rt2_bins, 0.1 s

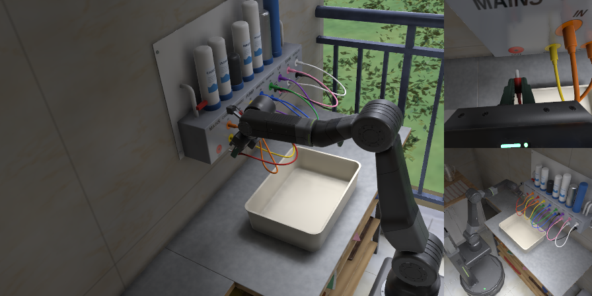R 677 -47 1131, 51 0 -86, 0 -100 1, 12. Base. Camera -32 890 1992, 52 -63 -58, -82 -55 -13

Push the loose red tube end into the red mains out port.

0 134 128 125 129 128 127 254 128 128 128
